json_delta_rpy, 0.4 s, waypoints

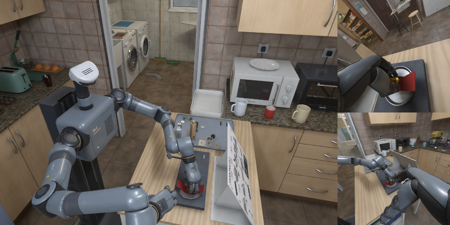R 544 -321 299, -49 43 -76, 66 75 0, 96, tips 17 -13 122, 29 106 123, 6 107 125, -18 107 121. L 617 -54 55, 0 0 -100, -66 75 0, 18, tips 16 -28 123, 25 -63 124, 6 -63 124, -13 -40 65. Base. Camera 755 -775 1005, -27 78 -56, 95 33 0

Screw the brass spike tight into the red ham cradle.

{"right": {"position": {"x": 0.4, "y": 0.4, "z": -0.1}, "rotation": {"roll": -0.1, "pitch": 0.0, "yaw": 0.0}, "thumb": {"thumb_x": -0.1, "thumb_y": 0.1, "thumb_z": 0.0}, "index": {"index_x": 0.0, "index_y": -0.1, "index_z": 0.0}, "middle": {"middle_x": 0.0, "middle_y": -0.1, "middle_z": 0.0}, "ring": {"ring_x": 0.0, "ring_y": -0.1, "ring_z": 0.0}}, "left": {"position": {"x": 0.5, "y": 0.4, "z": -0.2}, "rotation": {"roll": 0.3, "pitch": -0.1, "yaw": -40.5}, "grip": 0.02, "thumb": {"thumb_x": 3.5, "thumb_y": -27.8, "thumb_z": -9.4}, "index": {"index_x": -1.0, "index_y": 13.2, "index_z": -4.1}, "middle": {"middle_x": 0.0, "middle_y": 11.1, "middle_z": -4.3}, "ring": {"ring_x": 0.0, "ring_y": 0.1, "ring_z": -4.7}}}
